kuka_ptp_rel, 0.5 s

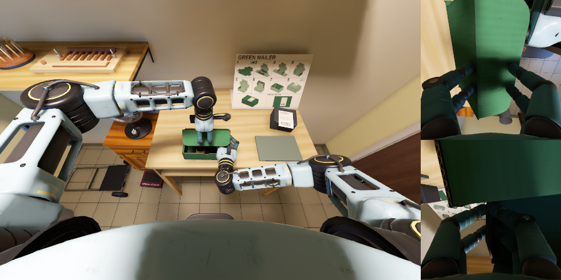R joints 46 27 -105 105 -33 -94 27, 471 -78 970, 96 -12 -25, 15 98 12, 0, tips 19 -11 130, 19 2 129, -19 5 130, -19 -8 127. L joints 86 21 -97 97 82 -82 79, 449 22 1042, 6 0 -100, -100 -3 -6, 51, tips 18 33 131, 19 -33 131, -19 -35 131, -19 33 131. Torso joints 837. Base. Head 0 58. Camera 123 0 1523, 53 0 -85, 0 -100 0

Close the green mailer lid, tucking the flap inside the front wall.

R: PTP_REL {A1 1.66, A2 2.84, A3 -2.53, A4 2.21, A5 -1.17, A6 2.18, A7 -3.14}
R: SET_thumb({thumb_x 0.4, thumb_y -17.7, thumb_z 8.0})
R: SET_index({index_x 0.0, index_y 20.3, index_z 13.4})
R: SET_middle({middle_x 0.0, middle_y 21.6, middle_z 12.3})
R: SET_ring({ring_x 0.0, ring_y -17.4, ring_z 8.2})
L: PTP_REL {A1 -0.04, A2 0.00, A3 0.05, A4 0.01, A5 -0.03, A6 -0.04, A7 0.01}
L: GRIP(49.3)
